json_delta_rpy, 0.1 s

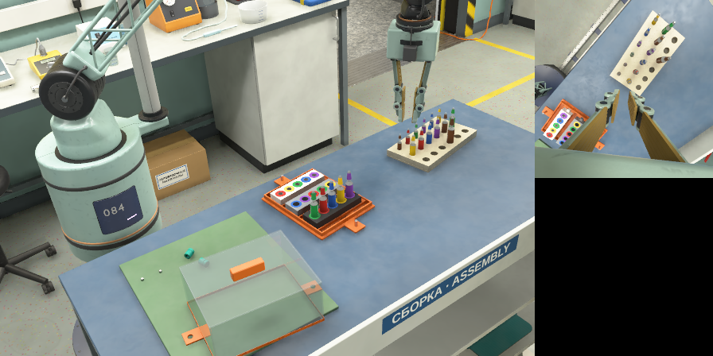R 507 730 168, 0 -2 -100, 79 61 -1, 23. Base. Camera 1498 -285 930, -72 41 -56, 54 83 -9

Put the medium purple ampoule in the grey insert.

{"arm": {"position": {"x": -4.0, "y": 23.5, "z": 0.0}, "rotation": {"roll": 0.0, "pitch": 0.0, "yaw": 2.5}}}
